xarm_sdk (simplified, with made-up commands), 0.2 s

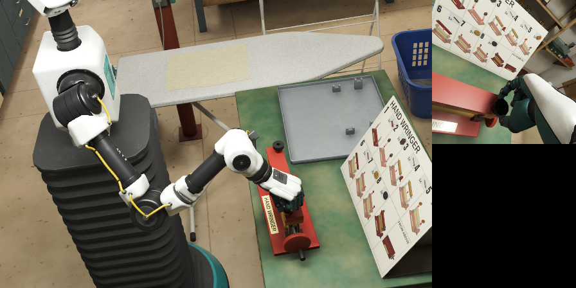R 512 -381 181, -1 0 -100, 98 -22 0, 11, tips 5 30 124, 25 66 126, 6 45 75, -10 41 66, -21 40 60. Base. Camera 405 -1348 1291, -4 75 -66, 99 -7 -14
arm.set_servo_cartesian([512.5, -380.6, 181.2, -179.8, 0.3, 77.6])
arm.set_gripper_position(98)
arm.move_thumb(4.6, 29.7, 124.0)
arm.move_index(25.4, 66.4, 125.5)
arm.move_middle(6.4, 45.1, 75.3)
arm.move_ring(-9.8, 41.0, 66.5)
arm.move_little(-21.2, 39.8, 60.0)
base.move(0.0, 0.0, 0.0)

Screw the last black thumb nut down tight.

arm.set_servo_cartesian([511.9, -380.7, 181.7, -179.7, 0.3, 77.5])
arm.set_gripper_position(3)
arm.move_thumb(16.1, 35.2, 122.0)
arm.move_index(17.3, 58.9, 123.1)
arm.move_middle(6.4, 45.1, 74.5)
arm.move_ring(-9.8, 41.0, 65.7)
arm.move_little(-21.0, 39.9, 60.1)
